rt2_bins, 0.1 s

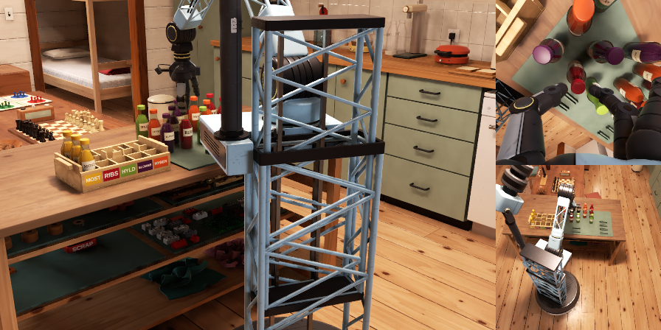R 718 171 979, 7 -3 -100, 93 -36 8, 38, tips 0 -32 176, 30 125 157, 0 29 178, -30 124 157. Base. Camera -1354 562 1464, 90 -28 -33, -30 -96 0

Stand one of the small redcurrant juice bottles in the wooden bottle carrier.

0 127 128 125 128 128 128 211 128 123 128 128 128 128 128 132 127 128 128 128 128 128 128
